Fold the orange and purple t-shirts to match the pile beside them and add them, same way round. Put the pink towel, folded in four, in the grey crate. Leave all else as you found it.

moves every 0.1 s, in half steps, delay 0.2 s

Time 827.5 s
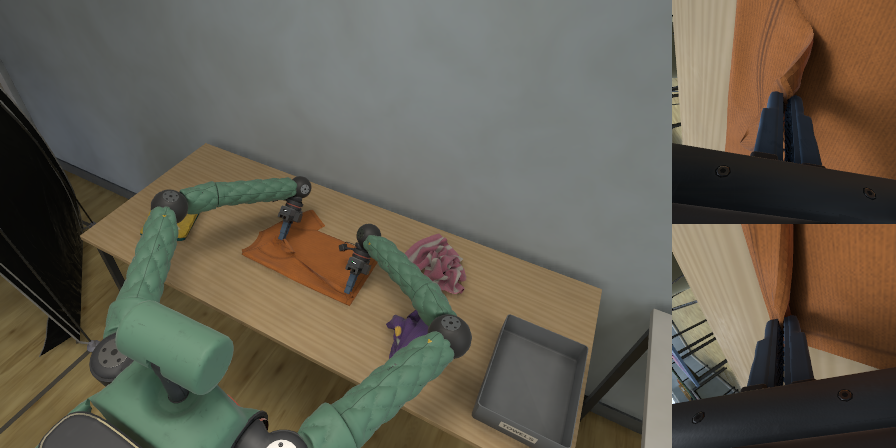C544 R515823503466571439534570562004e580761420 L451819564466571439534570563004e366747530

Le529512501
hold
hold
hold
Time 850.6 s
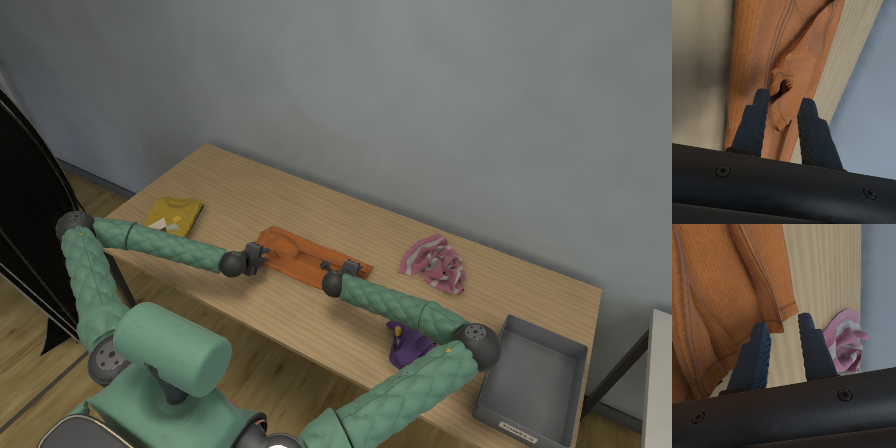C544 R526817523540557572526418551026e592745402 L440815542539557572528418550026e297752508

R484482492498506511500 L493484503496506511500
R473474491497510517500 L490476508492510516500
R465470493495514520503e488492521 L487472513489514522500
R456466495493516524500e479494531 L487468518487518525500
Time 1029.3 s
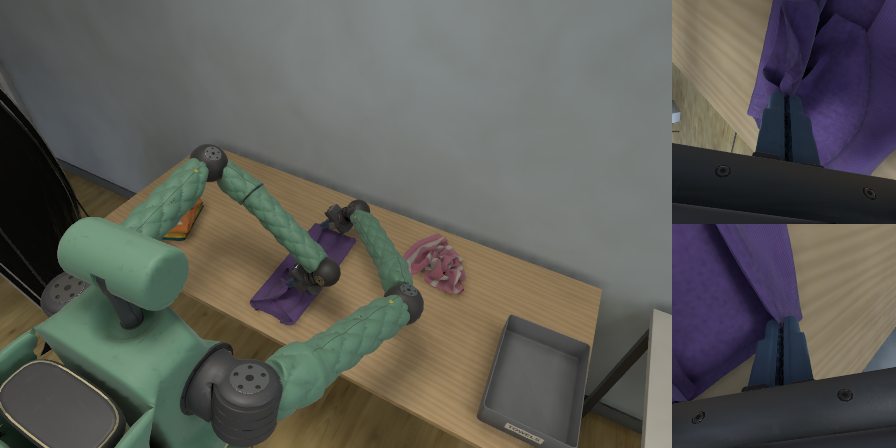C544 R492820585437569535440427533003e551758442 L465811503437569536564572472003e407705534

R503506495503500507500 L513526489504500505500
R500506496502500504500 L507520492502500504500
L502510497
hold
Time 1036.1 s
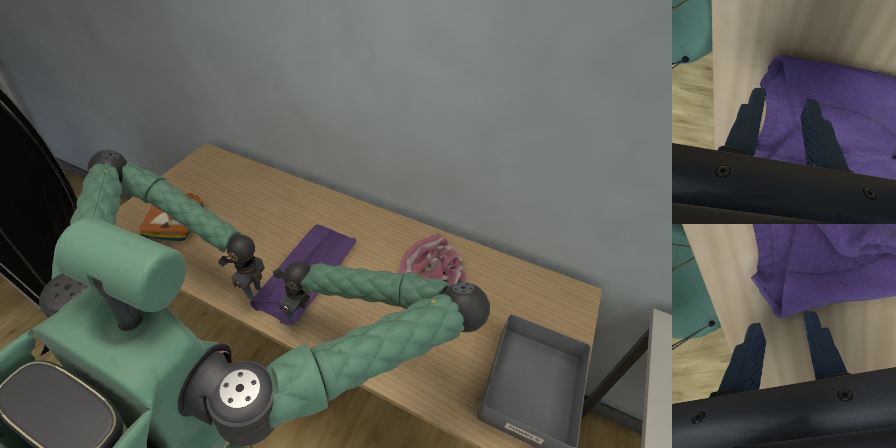C544 R470813474488599507548499588035e580717412 L435812493509600496549500587033e321717543

hold
L500498496
R502498497
L502498497
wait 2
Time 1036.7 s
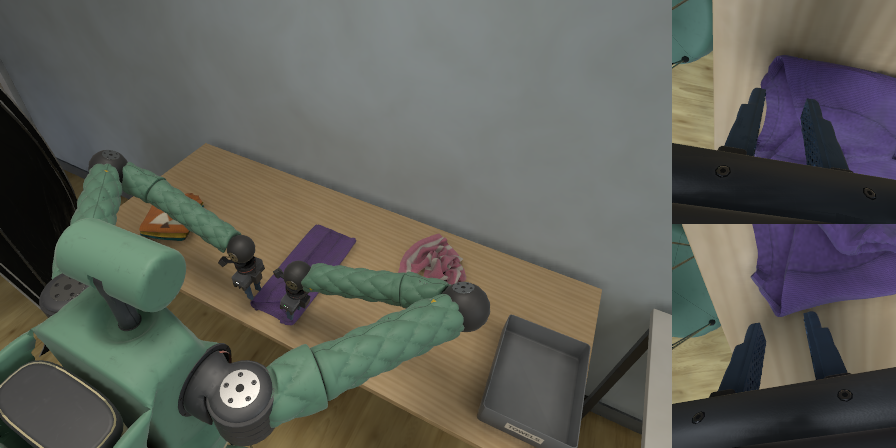C544 R470813474488599507548500588035e580717412 L435812493508600496549500587033e321717543

hold
R498508499503500499500 L499506497501500498500
R496518500504500498500 L498518496504500498500
R493530500505500496500 L495532497507500497500
R495534501505502496500 L497538498507500497500
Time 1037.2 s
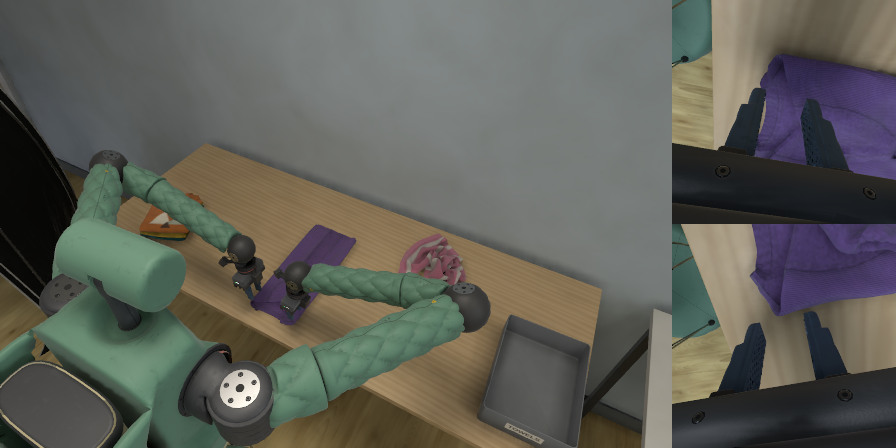C544 R470814474488599508548499588035e580717412 L435813493509600496549499587033e322717543

R495536501506502494500 L497540498507500497500
R495534501506500494500e488522521 L498536496507500497500
R495526501505500496500e490516517 L498528496507500497500
R496520500504500498500e495518509 L498520496
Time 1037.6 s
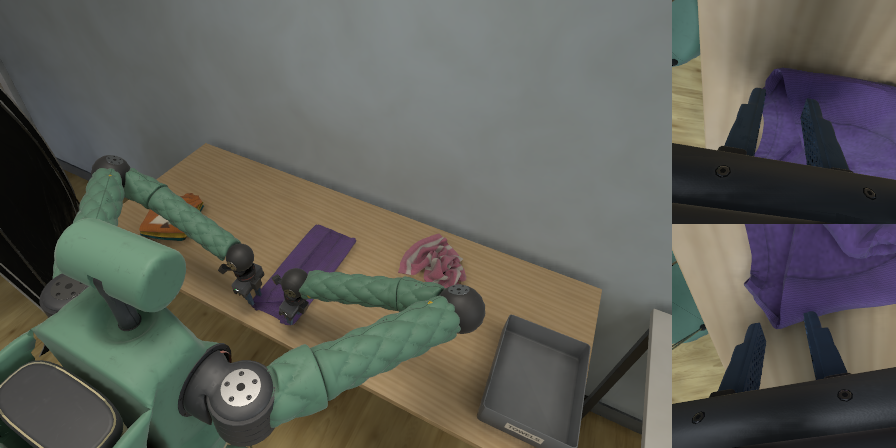C544 R469821475491599511549495587035e579723414 L435821493511599500549495587033e322722543

R497510498e498514503 L499508497
Re498504503 L499502497
hold
hold
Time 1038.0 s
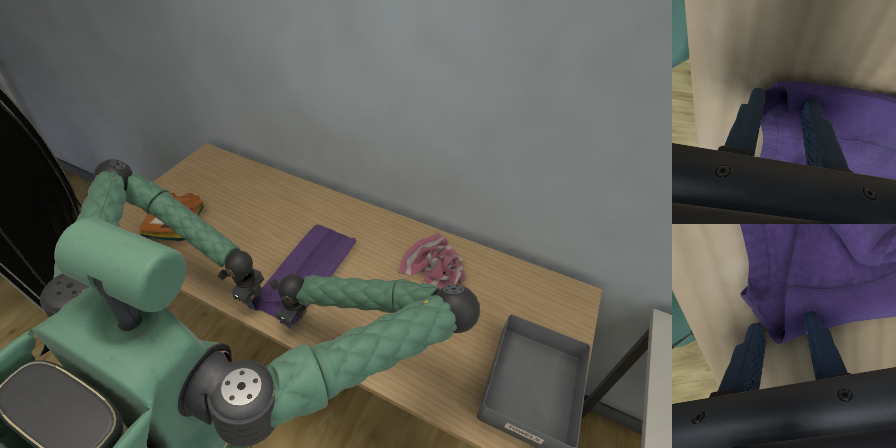C544 R468826475493599513549491587035e577725417 L434826493512599503549492587033e322726543

hold
R501500498 L499500497
R501502498 L501502498
R498502499 L501502498
R498502499 L501502498
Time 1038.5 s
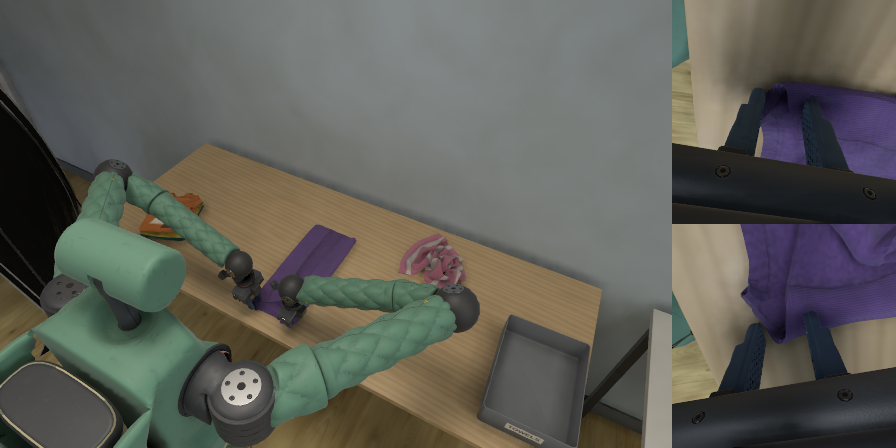C544 R468826475493599514549491587035e577725417 L434826493512599503549492587033e322726542

R498504499 L499502497
R499504497 L499504497
R499502497500500500497 L501504498
R499502497
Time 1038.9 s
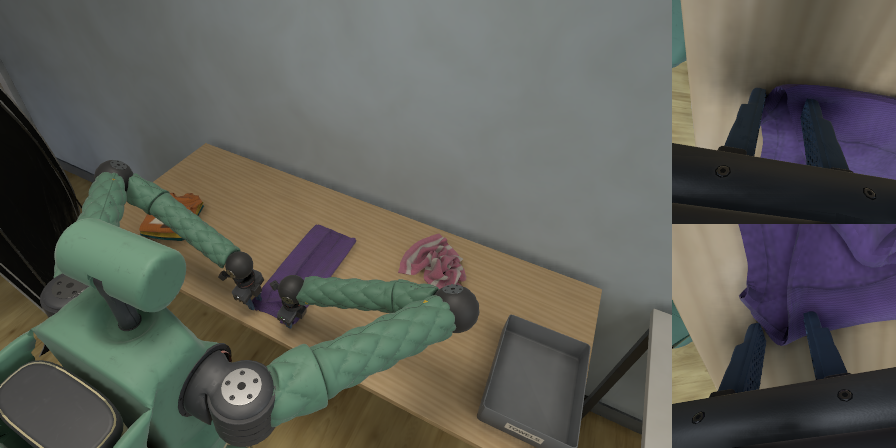C544 R468827475493599514549491587035e577726417 L434827493512599503549492587033e323726543

R500504500 L501502498
R500506500500500500496 L501502498501500498496
R500506500503500499500 L502502501
R502504501503500499494 L502502504503500499490
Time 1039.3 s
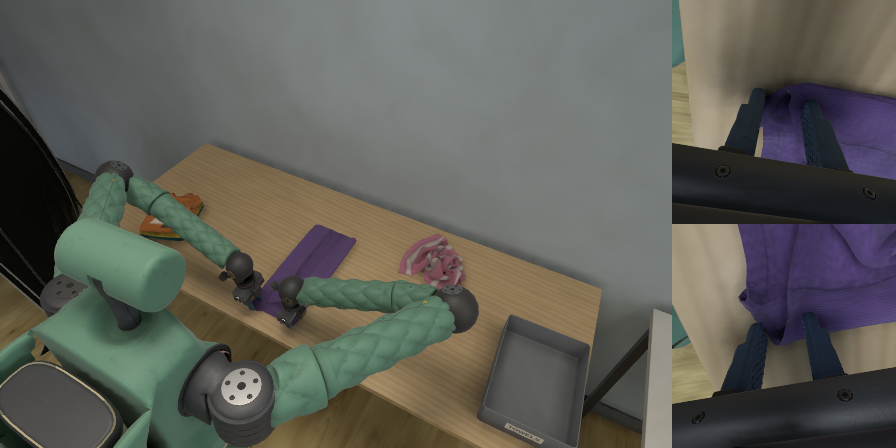C544 R468828475493599514549491587032e577726417 L434828493512599503549491587033e323727543

R502504504504502498500 L502502504504500498500
R504502505504502498493 L502502504504498498493
R504502505507500497500 L502502504505498496500
R502502504507500497494 L502502504507500497494
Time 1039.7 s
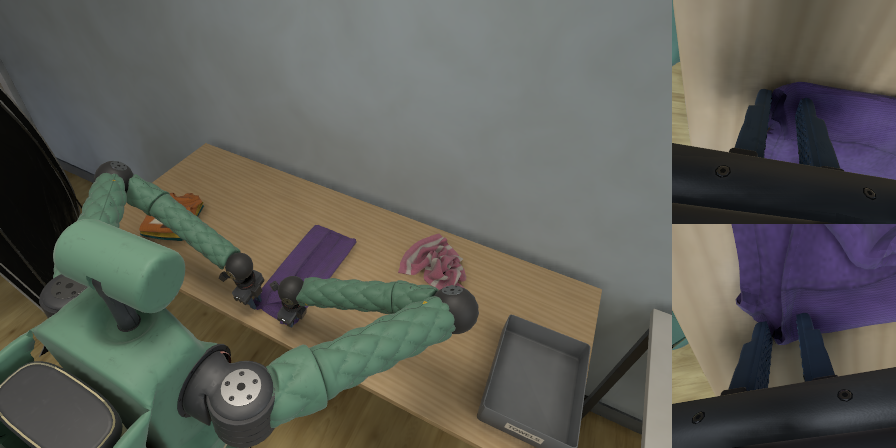C544 R468828476494599515549490587024e577727417 L435828493513599505549489587023e323727542

R503504502508500495500 L502502504508500495500
R502502501509502496495 L503502502509500496495
R503504502510502495500 L502502501510500495500
R502504504511500493500 L503502502511500493500
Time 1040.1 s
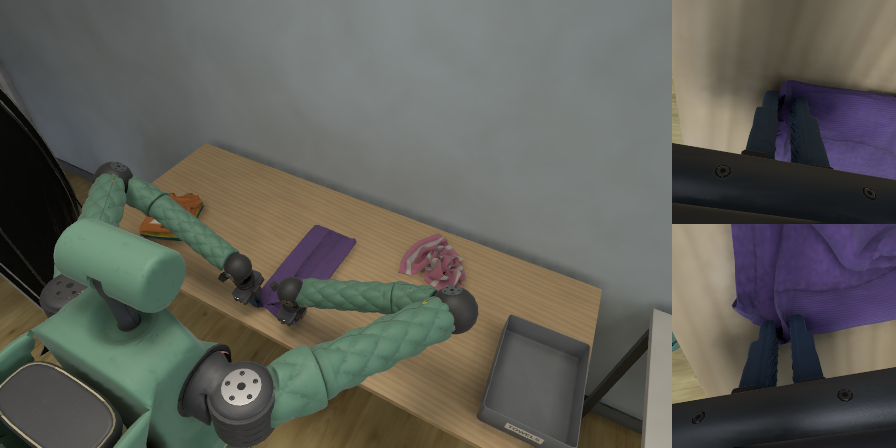C544 R469828477497598519548485586013e577727417 L435828495516598509548484586012e322728542

R502502504508500495500
hold
hold
L502502501
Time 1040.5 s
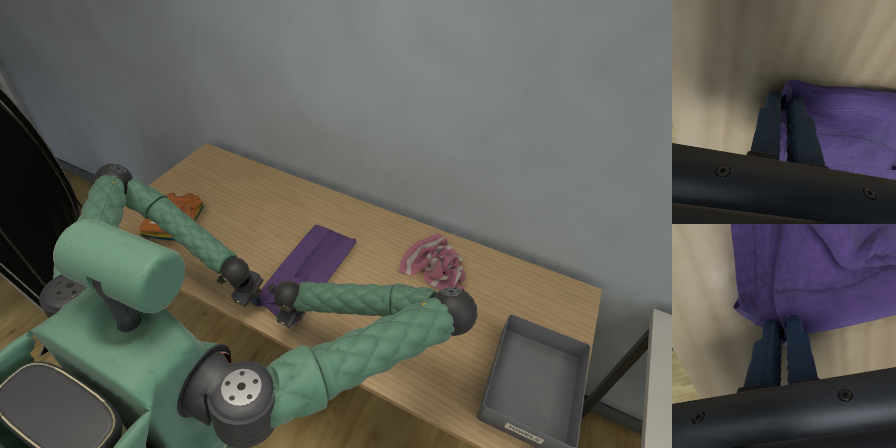C544 R469827477500597526548477585007e577729417 L436827495520597516547477585008e322729542

hold
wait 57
R502486501 L501488503
R504468505 L504470505
R506448509500500500500 L506450509499500502500
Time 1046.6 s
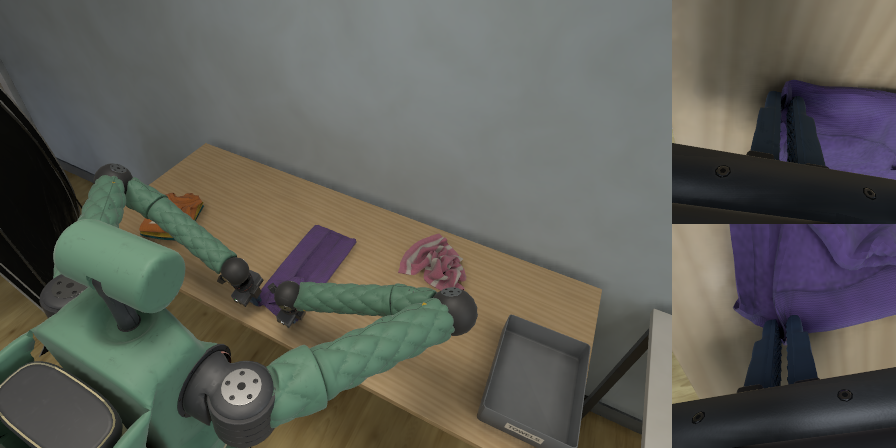C544 R469827478500597526548477584007e577729417 L436827495520597515547477585007e322729542

R507436511497500501495e508454495 L509434512496500502495
R513426522495500504500e506442494 L513424522496500502500
R516426531492500505500 L516426531493500503500
R524428542490500505500e501470498 L524428542490500505500e503446502
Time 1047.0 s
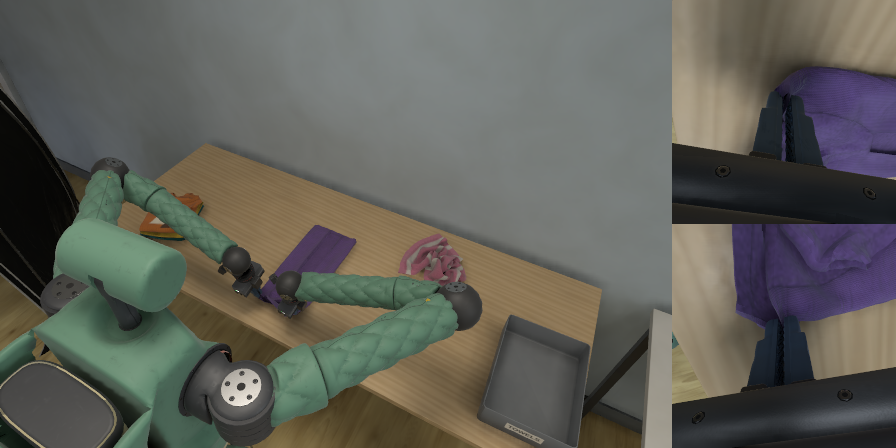C544 R471817480500597525548478585003e578722416 L437817498519597514547479586006e320724542

R525442543490500505500e499462497 L527442544489500507500
R519464530 L520462529
R507482511499500502500 L507484511
hold
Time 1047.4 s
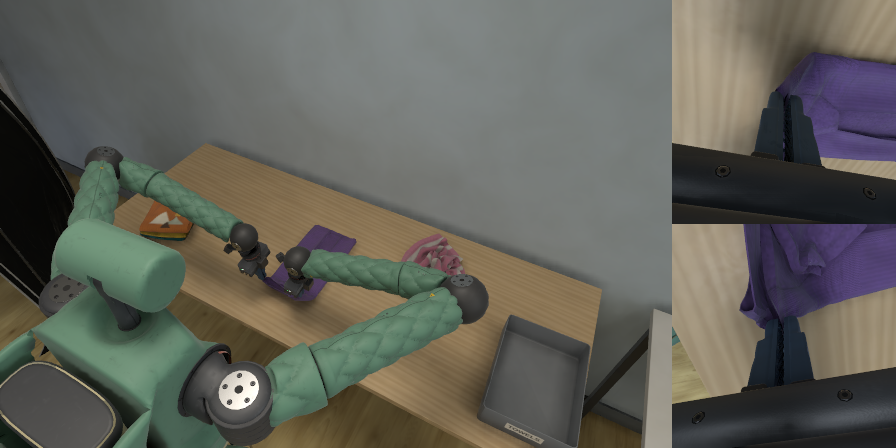C544 R476803489496598518549486586003e579712414 L442804507515599507548486587004e320713542

hold
hold
hold
R501500498 L501500498
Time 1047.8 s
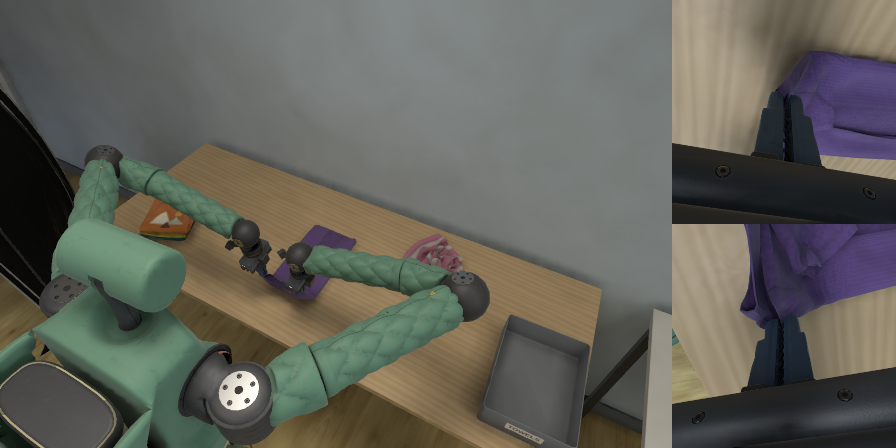C544 R476802489496598518549486586003e579710414 L442803507515599507548486587004e320712542

R501502498 L501502498
L499500497
hold
hold
hold
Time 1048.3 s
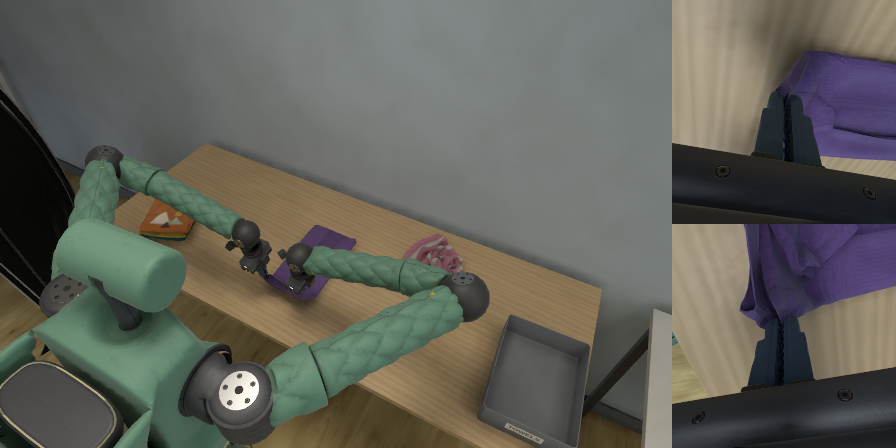C544 R476803490496598518549486586003e579710414 L442803508515599507548486587004e320712542

hold
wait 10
R503494502497498501500 L503494502
R514478523493498503500 L514478523493500503500
R526462546490500505500 L526462546489500507500
